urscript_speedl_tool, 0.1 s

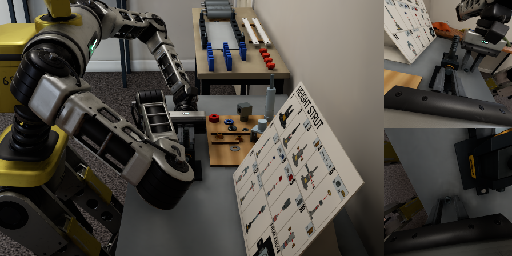R -97 650 972, 0 100 0, 100 0 -3, 28. L -17 614 1074, 2 23 -97, -100 0 -2, 16. Base. Camera 669, 0 46 89, 100 0 0

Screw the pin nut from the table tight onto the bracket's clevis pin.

speedl(in_tool([0.001, 0.004, 0.019, 0.00, 0.00, 0.00]), a=5) # right
rq_move(189) # right
speedl(in_tool([0.000, 0.000, 0.000, 0.00, 0.00, 0.00]), a=5) # left
rq_move(255) # left
set_base([0.000, 0.000, 0.00])
